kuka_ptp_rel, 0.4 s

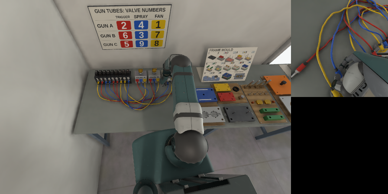R joints 12 78 63 34 -108, 648 -159 42, 14 -61 -78, -4 78 -62, 2, tips 20 34 106, 20 57 108, 7 45 63. Torso joints 832. Base. Head -10 59. Camera 7 161 948, 51 -9 -86, -17 -98 0

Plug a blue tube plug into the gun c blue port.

PTP_REL {A1 -0.02, A2 0.99, A3 -2.31, A4 1.31, A5 0.02}
GRIP(0.0)
